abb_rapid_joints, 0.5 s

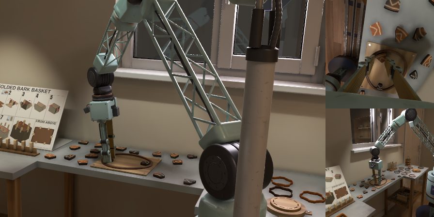R joints 38 40 100 -7 45 -39, 614 -488 43, -12 -2 -99, 11 -99 1, 42. Torso joints 17. Base. Camera -63 946 586, 29 -93 -21, -95 -31 5
MoveAbsJ [37.6,40.2,100.0,-7.4,44.9,-38.6], vmax, fine, tool0;
g_MoveTo 41.9;
Set_torso [16.8];
Set_base [0.0,0.0,0.0];

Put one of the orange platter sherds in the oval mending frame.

MoveAbsJ [37.7,40.4,100.0,-7.2,45.0,-38.9], vmax, fine, tool0;
g_MoveTo 52.1;
Set_base [-0.1,0.0,0.0];
